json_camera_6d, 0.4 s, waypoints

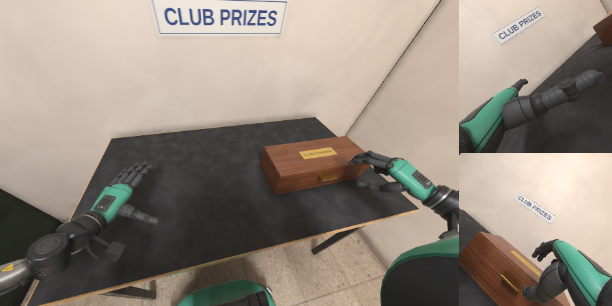R 394 61 465, -39 6 92, -35 -93 -9, 60, tips 15 9 125, 24 84 126, 6 85 126, -10 40 66, -21 39 60. L -282 142 493, 7 25 97, -17 96 -23, 96, tips 123 -8 35, 27 -143 96, 5 -153 102, -18 -145 97, -40 -123 85. Base. Camera 518, 2 -71 -70
{"right": {"position": [0.394, 0.061, 0.465], "rotation": [-0.850, 0.355, -0.388, -0.351, -0.933, -0.086], "gripper": 0.060, "thumb": [0.015, 0.009, 0.125], "index": [0.024, 0.084, 0.126], "middle": [0.006, 0.085, 0.126], "ring": [-0.010, 0.040, 0.066], "little": [-0.021, 0.039, 0.060]}, "left": {"position": [-0.282, 0.142, 0.493], "rotation": [0.983, 0.143, -0.113, -0.167, 0.958, -0.235], "gripper": 0.096, "thumb": [0.123, -0.008, 0.035], "index": [0.027, -0.143, 0.096], "middle": [0.005, -0.153, 0.102], "ring": [-0.018, -0.145, 0.097], "little": [-0.040, -0.123, 0.085]}, "base": [0.000, 0.000, 0.000]}

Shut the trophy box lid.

{"right": {"position": [0.403, 0.042, 0.449], "rotation": [-0.850, 0.357, -0.387, -0.376, -0.926, -0.029], "gripper": 0.060, "thumb": [0.015, 0.009, 0.125], "index": [0.024, 0.084, 0.126], "middle": [0.007, 0.085, 0.125], "ring": [-0.010, 0.040, 0.066], "little": [-0.021, 0.039, 0.060]}, "left": {"position": [-0.282, 0.141, 0.493], "rotation": [0.983, 0.143, -0.113, -0.166, 0.958, -0.235], "gripper": 0.096, "thumb": [0.123, -0.008, 0.035], "index": [0.027, -0.143, 0.097], "middle": [0.005, -0.154, 0.102], "ring": [-0.018, -0.145, 0.097], "little": [-0.040, -0.123, 0.085]}, "base": [0.000, 0.000, 0.001]}
